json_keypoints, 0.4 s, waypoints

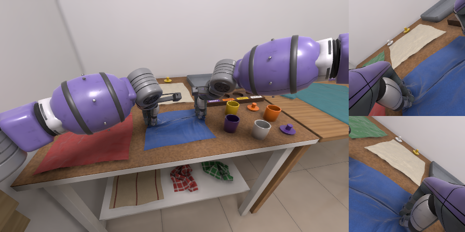R 655 -210 37, 1 0 -100, 100 0 1, 0, tips 16 35 124, 22 48 125, 7 46 123, -12 47 121. L 648 -26 33, 3 0 -100, -100 0 -3, 0, tips 12 -42 124, 21 -45 124, 2 -48 126, -13 -47 122. Base. Head -12 35. Camera 213 -18 365, 80 -16 -58, -20 -98 0
{"right": {"points": [654.0, -210.0, 157.2, 645.2, -209.9, 37.1, 665.2, -209.9, 37.3], "thumb": [15.9, 34.9, 123.9], "index": [21.6, 48.2, 125.0], "middle": [7.2, 46.2, 123.4], "ring": [-12.4, 47.4, 121.2]}, "left": {"points": [643.6, -26.0, 153.1, 637.6, -25.9, 32.8, 657.6, -25.9, 33.5], "thumb": [11.6, -41.6, 124.5], "index": [21.0, -45.0, 123.8], "middle": [2.3, -48.1, 126.0], "ring": [-12.6, -47.0, 122.0]}, "base": [0.0, 0.0, 0.000], "head": [-0.202, 0.619]}

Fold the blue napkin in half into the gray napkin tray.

{"right": {"points": [654.4, -210.1, 166.7, 645.5, -210.0, 46.6, 665.5, -210.1, 46.8], "thumb": [20.5, 72.0, 105.4], "index": [17.6, 24.8, 112.7], "middle": [5.3, 38.6, 119.1]}, "left": {"points": [643.6, -26.0, 166.5, 637.7, -25.9, 46.2, 657.6, -26.0, 46.9], "thumb": [20.1, -81.6, 101.4], "index": [18.1, -25.8, 113.4], "middle": [5.8, -35.9, 118.8], "ring": [-12.6, -47.5, 121.9]}, "base": [-0.1, 0.0, 0.000]}
